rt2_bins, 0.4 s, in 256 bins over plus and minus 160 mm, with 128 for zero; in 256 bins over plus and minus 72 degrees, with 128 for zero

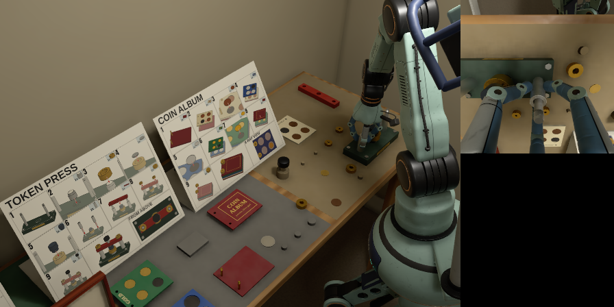R 62 -345 65, 0 0 -100, 92 39 0, 22, tips 0 -18 147, 17 10 147, -16 10 146. Base. Camera 343 1015 1132, 8 -76 -65, -99 -10 0

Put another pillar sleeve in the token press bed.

0 128 128 128 128 128 128 191 128 122 128 132 131 128 124 130 128 128 128 128
